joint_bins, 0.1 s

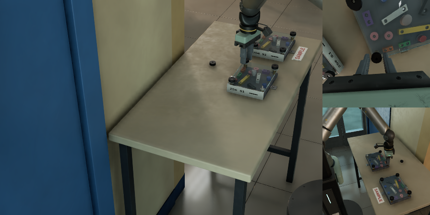R joints 57 49 -55 115 57 48 140, -36 -457 853, 0 0 -100, 97 -26 0, 32. Torso joints 520. Camera 1689 48 1849, -73 -38 -57, -44 90 -3

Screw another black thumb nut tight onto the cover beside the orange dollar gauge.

134 123 136 128 120 123 89 74 128
